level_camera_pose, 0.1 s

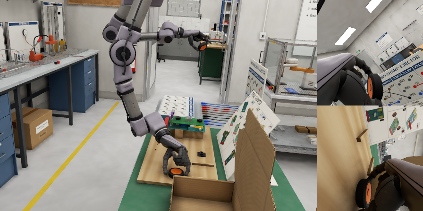R 98 562 919, -6 70 -71, 98 -10 -18, 42, tips 15 7 125, 24 85 125, 5 43 74, -11 40 66, -27 38 59. L 262 166 1667, 63 77 11, -75 64 -13, 32, tips 15 -15 124, 24 -80 125, 5 -45 63, -12 -43 56, -28 -40 51. Base. Camera 597, 2 31 95, 100 -6 0
R525640480494570429598490482042t500500500i500500500m500500500r500500500l500500500 L566542667563577511425564487032t500500500i500500500m500500500r500500500l500500500 B500500500

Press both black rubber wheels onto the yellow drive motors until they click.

R525641480494571429598490482042r500501499l500500499 L566542667563577511425564487017t507456485i496551478
